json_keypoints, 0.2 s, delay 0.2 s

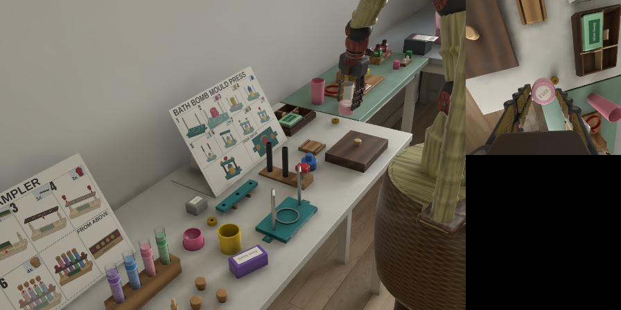R 567 -319 116, 16 -10 -98, 99 -1 16, 57. Base. Camera -325 990 820, 66 -55 -51, -67 -74 -8
{"arm": {"points": [548.0, -307.5, 234.3, 529.6, -318.9, 110.2, 605.1, -319.8, 122.7]}, "base": [0.0, 0.0, 0.000]}

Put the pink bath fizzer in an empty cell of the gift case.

{"arm": {"points": [656.4, -279.5, 250.1, 645.0, -287.6, 126.5, 709.3, -291.0, 138.1]}, "base": [0.1, -0.1, 0.000]}
